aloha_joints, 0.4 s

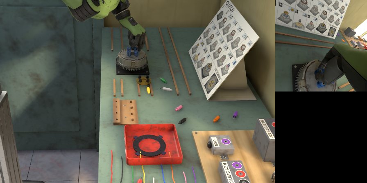R joints 12 35 66 -95 109, 377 -538 85, -1 1 -100, -53 -85 -1, 5, tips 16 33 124, 16 60 125, 6 45 62, -11 43 55. Torso joints 918. Base. Camera -1152 -595 814, 85 2 -53, 5 -100 3
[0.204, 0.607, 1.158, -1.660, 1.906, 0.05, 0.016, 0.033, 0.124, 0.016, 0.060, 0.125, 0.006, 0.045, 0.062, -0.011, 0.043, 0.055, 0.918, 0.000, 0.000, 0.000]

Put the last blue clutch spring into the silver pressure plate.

[0.204, 0.607, 1.158, -1.662, 1.907, 0.11, 0.016, 0.029, 0.124, 0.016, 0.064, 0.125, 0.006, 0.045, 0.062, -0.011, 0.043, 0.055, 0.918, 0.000, 0.000, 0.000]
